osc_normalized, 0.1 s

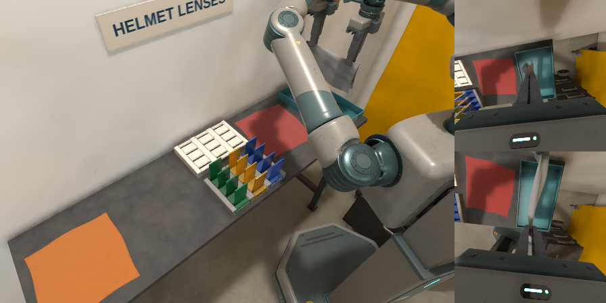R 516 -34 285, 0 0 -100, 39 -92 0, 8. L 677 34 283, -1 1 -100, 38 -92 -1, 2. Base. Camera -243 649 829, 63 -18 -76, -26 -97 1

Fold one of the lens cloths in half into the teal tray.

[0.000, 0.000, 0.000, 0.000, 0.000, 0.000, 0.94, 0.000, 0.000, 0.000, 0.000, 0.000, 0.000, 0.98, 0.009, -0.022, 0.000]
